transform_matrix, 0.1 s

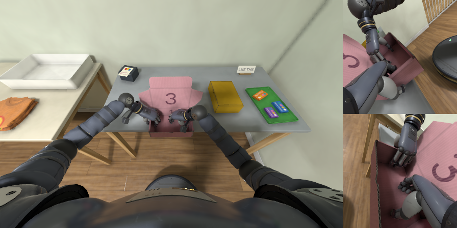R 473 -31 777, 1 1 -100, 59 81 1, 60, tips 14 6 124, 21 81 126, 4 81 125, -12 81 122, -27 82 110. L 473 117 779, 0 0 -100, 8 100 0, 14, tips 16 -35 123, 21 -65 125, 4 -64 124, -13 -63 121, -27 -65 109. Base. Head 0 55. Camera 120 1 1392, 58 0 -82, 0 -100 0
right matrix: -0.811 0.585 0.008 0.473 0.586 0.811 0.009 -0.031 -0.002 0.012 -1.000 0.777; gripper: 0.060; thumb: 0.014 0.006 0.124; index: 0.021 0.081 0.126; middle: 0.004 0.081 0.125; ring: -0.012 0.081 0.122; little: -0.027 0.082 0.110
left matrix: -0.996 0.084 0.004 0.473 0.084 0.996 0.002 0.117 -0.004 0.002 -1.000 0.779; gripper: 0.014; thumb: 0.016 -0.035 0.123; index: 0.021 -0.065 0.125; middle: 0.004 -0.064 0.124; ring: -0.013 -0.063 0.121; little: -0.027 -0.065 0.109
base: 0.000 0.000 0.000
head: 0.000 0.960

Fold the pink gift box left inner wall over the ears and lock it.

right matrix: -0.813 0.582 -0.002 0.471 0.582 0.813 0.001 -0.034 0.003 0.000 -1.000 0.765; gripper: 0.023; thumb: 0.017 0.038 0.119; index: 0.021 0.067 0.123; middle: 0.004 0.073 0.124; little: -0.028 0.082 0.109
left matrix: -0.997 0.080 -0.001 0.476 0.080 0.995 -0.055 0.118 -0.004 -0.055 -0.998 0.779; gripper: 0.000; thumb: 0.016 -0.056 0.114; index: 0.021 -0.052 0.120; middle: 0.004 -0.058 0.122; ring: -0.012 -0.061 0.120; little: -0.027 -0.063 0.109
